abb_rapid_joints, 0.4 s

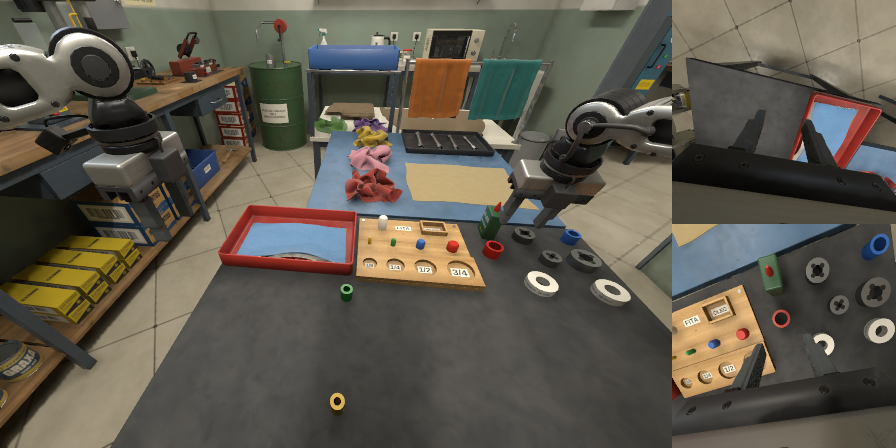R joints 114 58 -120 88 -85 73 40, 520 -366 131, 21 -5 -98, -21 -98 0, 52. L joints 103 55 -90 102 100 -99 -48, 437 253 192, 0 -1 -100, 99 -10 0, 50. Torso joints 374. Base. Head 0 39. Camera 125 0 438, 78 0 -63, 0 -100 0
T_ROB_R: MoveAbsJ [114.4,57.8,-119.5,88.2,-84.9,72.6,40.3], vmax, fine, tool0;
T_ROB_R: g_MoveTo 52.3;
T_ROB_L: MoveAbsJ [103.3,54.5,-89.7,102.0,100.3,-99.0,-47.5], vmax, fine, tool0;
T_ROB_L: g_MoveTo 50.4;
Set_torso [373.8];
Set_base [0.0,0.0,0.0];
Set_head [0.0,39.0];

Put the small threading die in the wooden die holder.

T_ROB_R: MoveAbsJ [111.2,61.9,-119.4,80.9,-85.1,71.2,31.0], vmax, fine, tool0;
Set_head [0.1,39.0];
